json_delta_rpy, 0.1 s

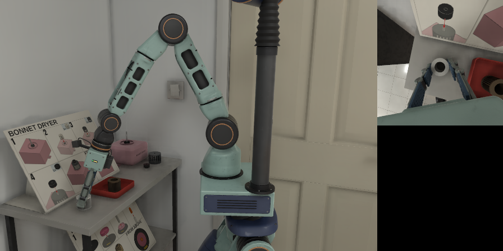R 492 63 36, 34 5 -94, 14 -99 0, 47. Base. Camera 87 1095 527, 5 -97 -22, -100 -5 0

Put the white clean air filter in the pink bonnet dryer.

{"arm": {"position": {"x": -0.5, "y": -2.2, "z": 15.0}, "rotation": {"roll": 0.0, "pitch": 0.0, "yaw": -1.5}, "grip": 0.28}}
